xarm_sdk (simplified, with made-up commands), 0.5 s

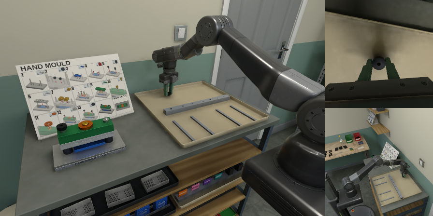R 795 51 28, 0 -1 -100, 27 -96 0, 30. Base. Camera -113 575 499, 77 -42 -48, -46 -89 3
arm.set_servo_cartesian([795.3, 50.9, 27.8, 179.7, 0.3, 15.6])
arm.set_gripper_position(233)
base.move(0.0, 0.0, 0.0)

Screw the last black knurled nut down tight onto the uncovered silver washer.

arm.set_servo_cartesian([762.9, 99.5, 100.9, 179.7, 0.3, 27.6])
arm.set_gripper_position(0)
base.move(-0.1, 0.0, 0.0)
